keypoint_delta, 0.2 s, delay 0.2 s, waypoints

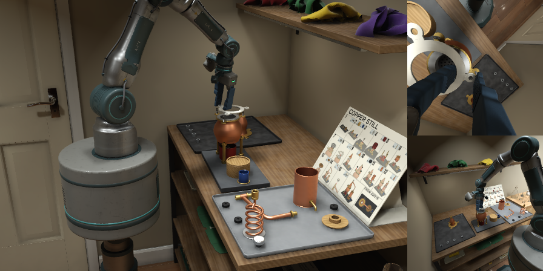R 53 575 1863, -13 98 17, -66 -21 72, 39. Base. Camera 825, -1 36 93, 100 2 0

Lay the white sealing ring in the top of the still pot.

R490503513493499504502501497 B500501500
